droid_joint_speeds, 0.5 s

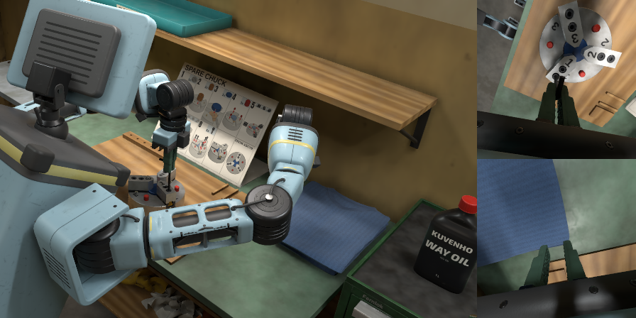R joints 131 42 -83 73 -87 106 -58, 600 -321 162, 0 -1 -100, -100 -1 0, 22. L joints 129 -1 -72 88 99 -109 -163, 421 -69 183, -1 2 -100, 96 27 0, 6. Torso joints 355. Base. Camera -377 -901 893, 69 52 -50, 65 -75 11

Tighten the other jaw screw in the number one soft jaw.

[0.00, 0.00, 0.00, 0.00, 0.00, 0.00, 0.00, 0.80, 0.09, 0.01, -0.04, -0.04, 0.09, 0.04, 0.29, 1.00, 0.002, 0.000, 0.000, 0.000]
